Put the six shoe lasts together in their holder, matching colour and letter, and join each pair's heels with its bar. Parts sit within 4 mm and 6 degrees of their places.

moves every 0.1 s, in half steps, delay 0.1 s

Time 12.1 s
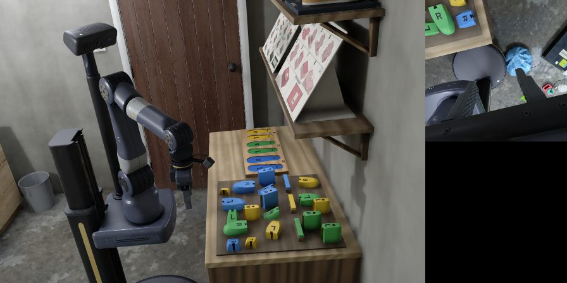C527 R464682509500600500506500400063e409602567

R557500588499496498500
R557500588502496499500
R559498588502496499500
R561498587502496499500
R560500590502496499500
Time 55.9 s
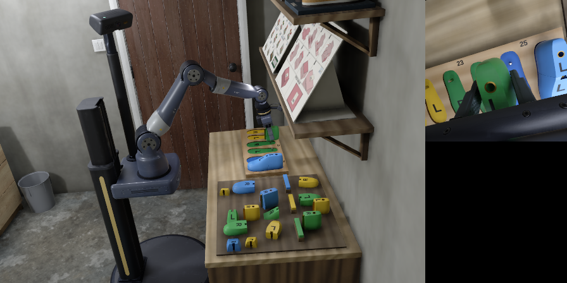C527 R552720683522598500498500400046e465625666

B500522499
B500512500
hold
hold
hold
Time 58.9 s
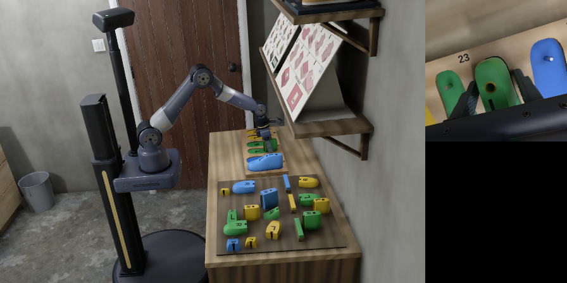C527 R551743693521598499498499400058e474634679

R499466498
R497444499
R497428499
R498430494
R497444486500498500500
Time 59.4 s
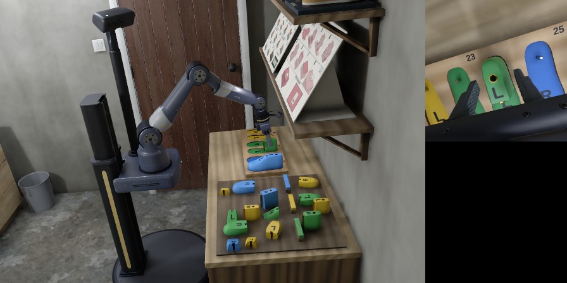C527 R551732693522598499498499400058e469629678

R494468464501496502500
R490488440501494504506
R487498418501494504500
R485498404499492504500
R483498398500492506500
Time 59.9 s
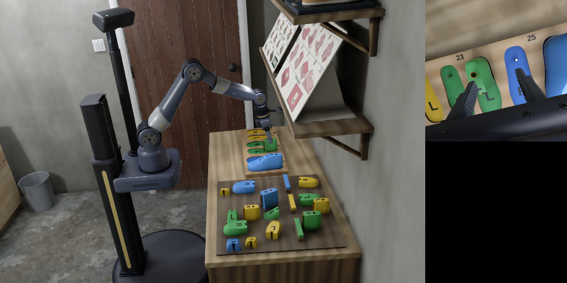C527 R549725678519598501503500400064e465624669

R482500394500492506500
R484498396500490506500
R484498396498490507500
R485500398497492505500
R483500398497492505500
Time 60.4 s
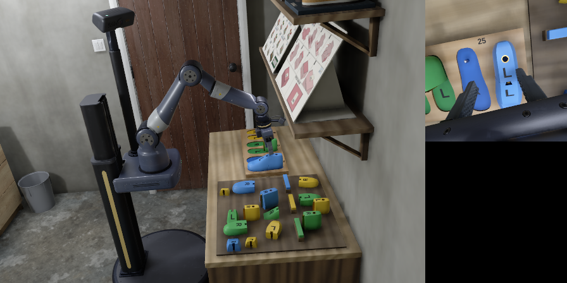C527 R545725650513599502512500401064e465624656

R482498396500492506500
R482498396500492506500
R484500396497490505500
R484500396497490505500
R484498396497492505500
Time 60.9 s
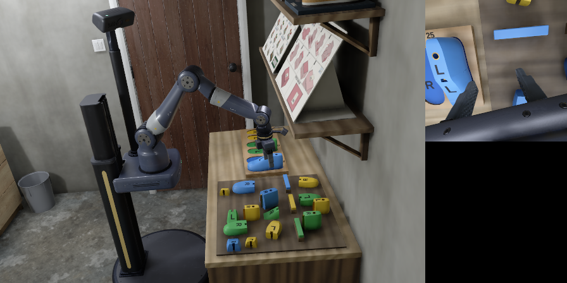C527 R541725624508600502520500402064e465626645

R484500396497492505500
R485500398497492505500
R483500400498492507500
R485502406497492505500
R486506414497492505500
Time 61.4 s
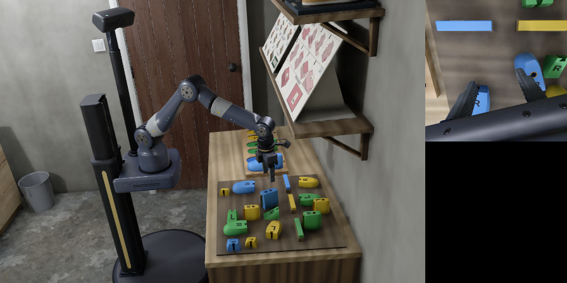C527 R536725593502600501528500404064e467634629

R488512439499494503500
R494516464498496501500
R497510486
hold
hold
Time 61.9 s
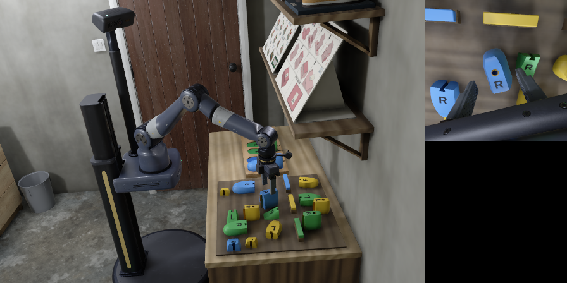C527 R535728582500600500532500405064e468639624

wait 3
R499498503
hold
R499498503
hold
hold
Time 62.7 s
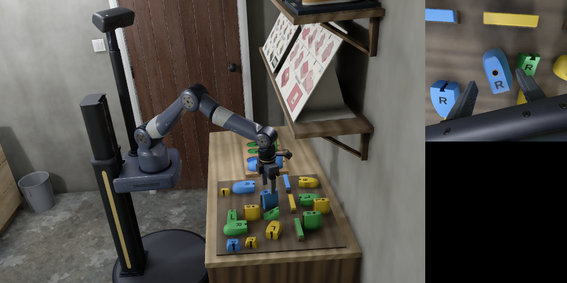C527 R535728582500600500532500405064e468639624

hold
R496518501
R494538500501500502500
R496560499
R497568499
R498558501
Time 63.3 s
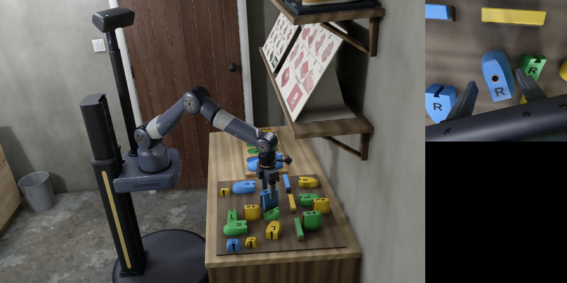C527 R534738582499600500532501405064e471644622

R498536501499500498460
R499520503499500498460
R498506501500500500460
R498500501500500500460
R498500501500500500490
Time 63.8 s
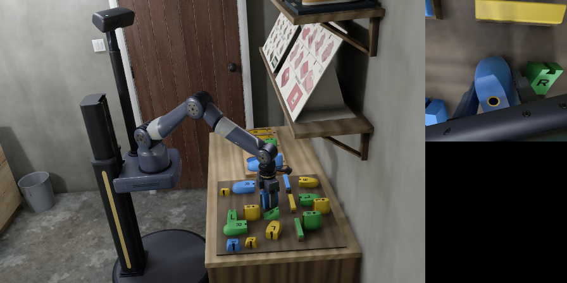C527 R534746582500600500532500405050e472646621

R498500501500500500490
R498500501500500500490
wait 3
R499486503
R498468507
R504440524500502500500
R506424544500506500500
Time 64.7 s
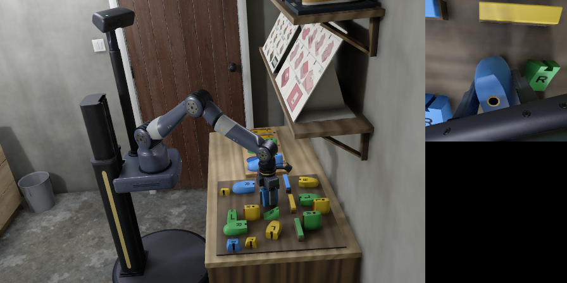C527 R535739584500600500531500405050e471642624

R510420560500506500500
R511426572500506500500
R512436580500508500500
R514446586500510500500
R515464594502510499500
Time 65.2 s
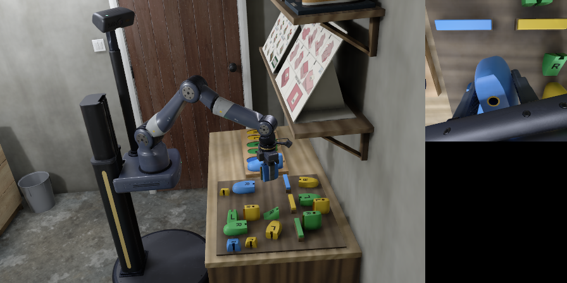C527 R538721604500600500524500403050e467631636

R515482596502508499500
R516494598500508500500
R516496598500510500500
R516498598500510500500
R515498596502510499500
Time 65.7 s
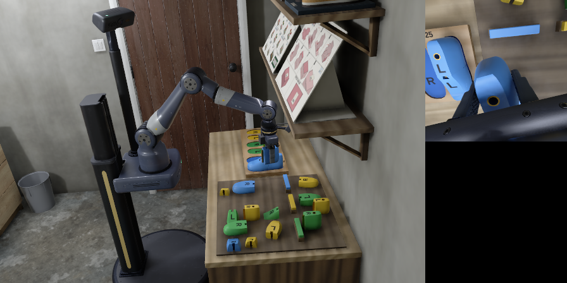C527 R543719628500600500516500401050e468628646

R516498598502510499500
R515498596500510500500
R515498596500508500500
R513500597502508499500
R514514592502510499500
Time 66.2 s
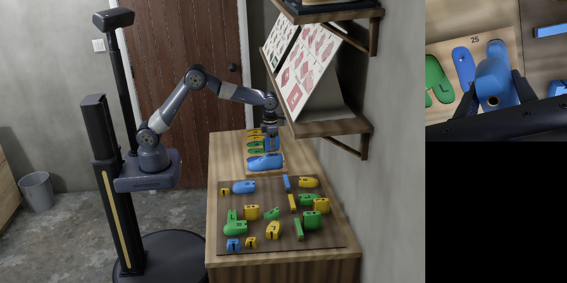C527 R548720657500600500507500400050e471628661

R513530582500508500500
R510546560500506500500
R504552539
R501540516501502497500
R497524505
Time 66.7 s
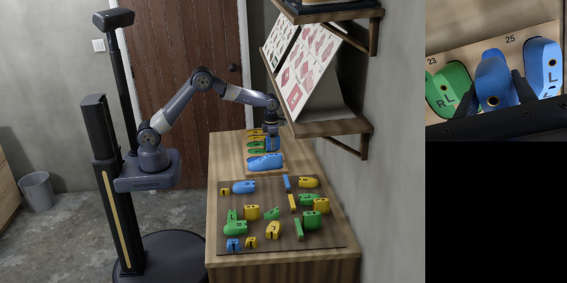C527 R551731672499600500502500400050e475634667

R497510499
hold
hold
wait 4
R497498497
hold
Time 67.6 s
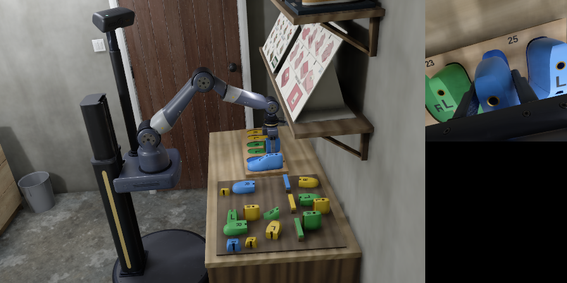C527 R551733672500600501501501400050e476635668

hold
hold
R500498500499502498500
R500502500497504497500
R497508499
R497514499
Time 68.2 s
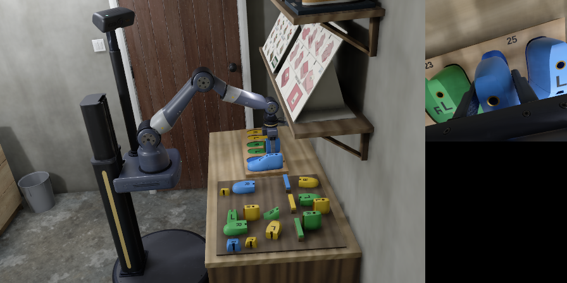C527 R551734672501600499500499400050e476635668

R499522498
R497528499
R497528499
R497524499
R497518499
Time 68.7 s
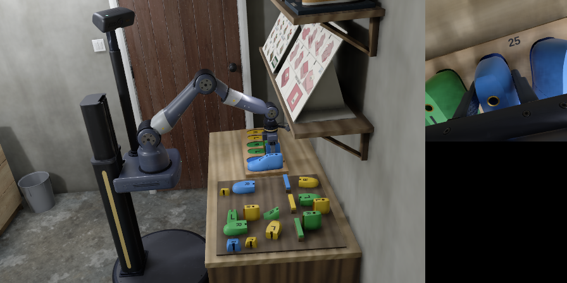C527 R551742672501600499500499400050e479638668

R497512499
hold
hold
R499502498500500500512
hold
hold
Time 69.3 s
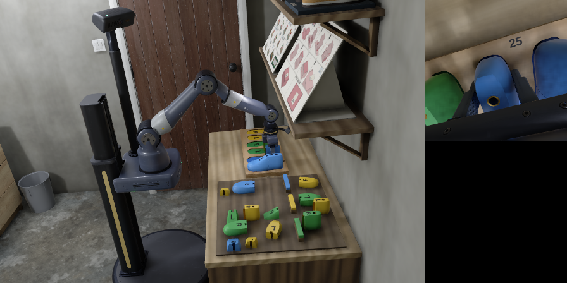C527 R551743672501600499500499400052e479639668

hold
R498494501
R498480501
R497464499
R497440499
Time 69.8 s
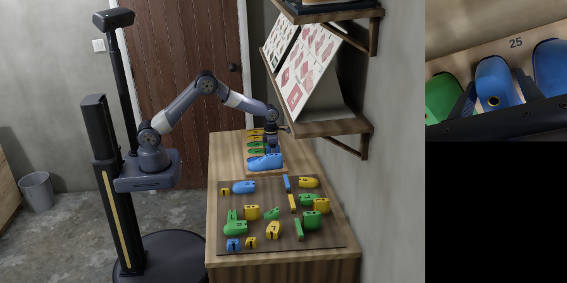C527 R551741672501600499500499400062e478637668

R497420497
R492414488500502500500
R484420472500502500517
R468444449500504500500
R455470429501504502500
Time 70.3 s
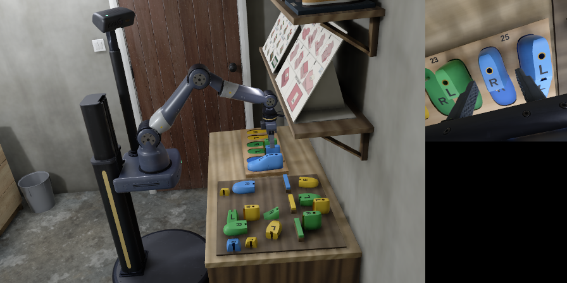C527 R549723669502600499499499400066e471629666

R447488417501504502500
R445496411500506500500
R442498410500506500500
R443500412501504502500
R443504412501504502500
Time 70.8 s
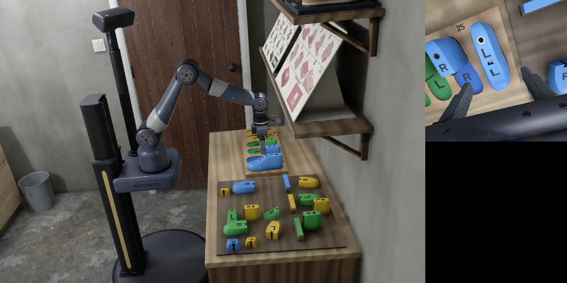C527 R536719647501600500494500400079e461620656

R443514412500506500500
R444532415498506501500
R450548420499504503500
R454560425501504502500
R456562430500504500500
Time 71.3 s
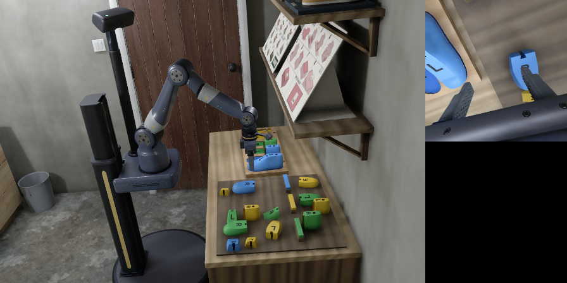C527 R520728622500600500489500401079e456619644

R466548450
R477532468498502501500
R489514487
R497502497
R500498500500500500500
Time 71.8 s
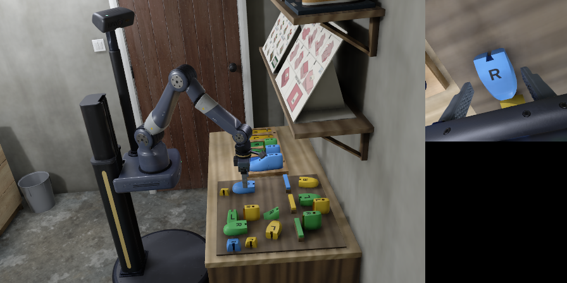C527 R513737612500600500487500401079e457622639

hold
R498502501
R496520501
R496538501
R496540501502500499500
R498532501502500499460
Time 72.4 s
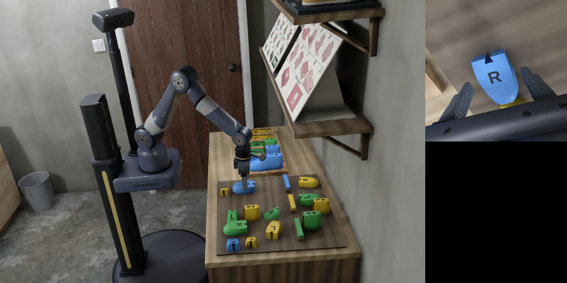C527 R513742612500600500487500401079e459623638

R498518501499500498460
R498506501499500498460
R500500500500500500460
R500498500500500500490
R500500500500500500490
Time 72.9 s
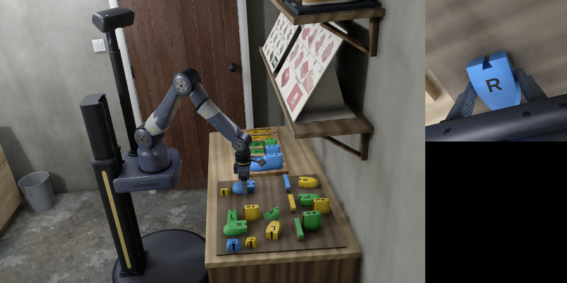C527 R513746612500600501487500401064e462626637

R498498501500500500490
hold
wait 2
R500486500
R501470504
R506446519
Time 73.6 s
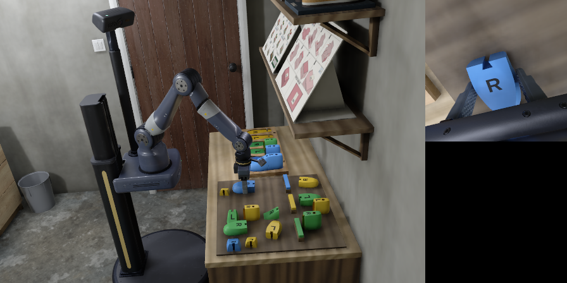C527 R513745612500600500487500401064e460624637

R510430537500498500500
R515424552500496500500
R519430563500496500500
R522436571500496500500
R523444576500494500500
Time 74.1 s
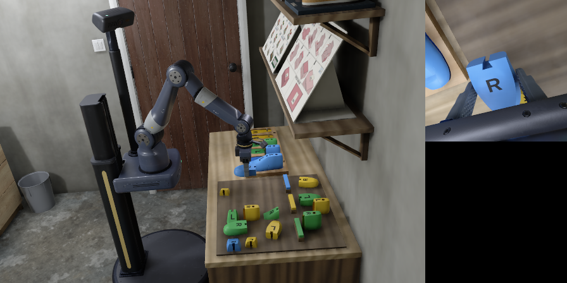C527 R517727625500600500489500401064e453616648

R527462582502494499500
R529478587502494499500
R527492588
R527498588500494500500
R527500586500494500500
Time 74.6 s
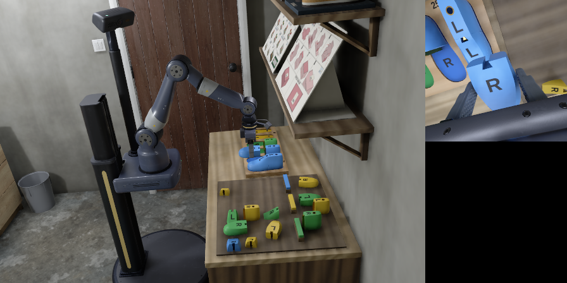C527 R524720646500600500494500400064e454616656

R529498587502494499500
R525498580502494499500
R521498569
R514502548500498500500
R508504529
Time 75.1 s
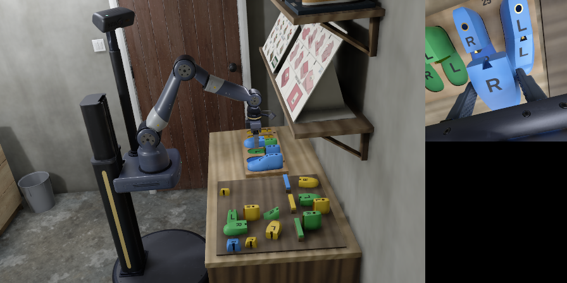C527 R532720669500600500499500400064e460619666

R504504511502498499500
hold
hold
hold
R495508497499500498500
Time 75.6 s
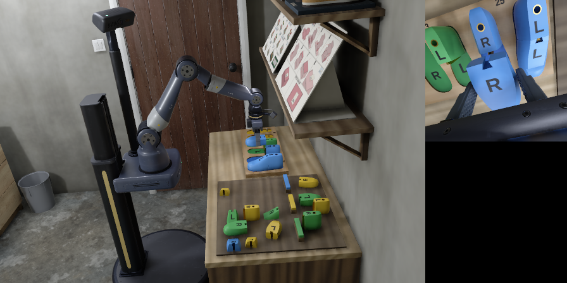C527 R533721672500600501500501400064e460620667

R495520497
R497526499
R497528499
R497526499
R500524500
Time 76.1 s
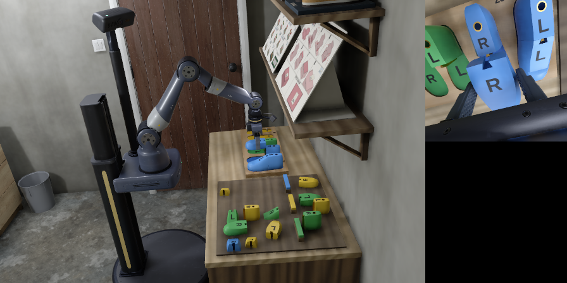C527 R533726672501600500500500400064e462621667

R500526500
R499532498
R497540499
R497542499
R497538499
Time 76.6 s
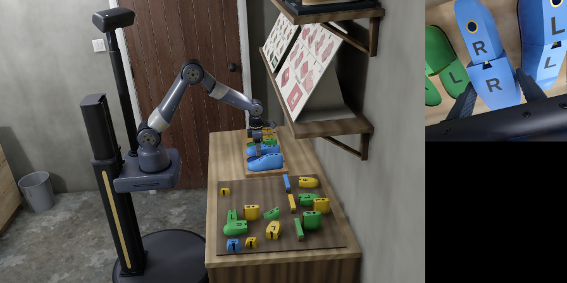C527 R533736672501600500500500400064e466625667

R497532499
R497522499
R498512501
R498504501
R497500499
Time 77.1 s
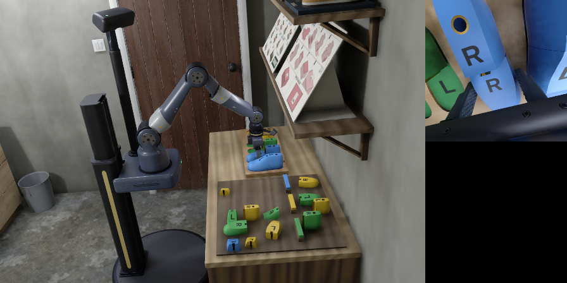C527 R533744672501600500500500400064e470628668

hold
hold
R497500499500500500510
hold
hold
hold
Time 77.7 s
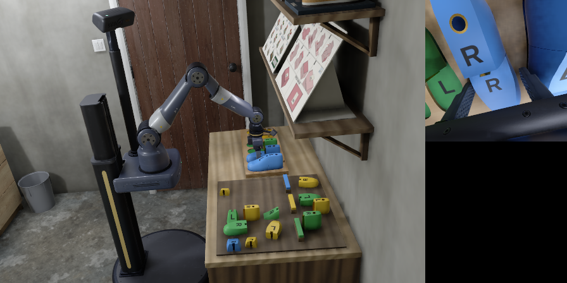C527 R533744672501600500500500400074e470628667

R500490500
R500476500
R499456498
R499436498
R496436493
R495452485500504500500
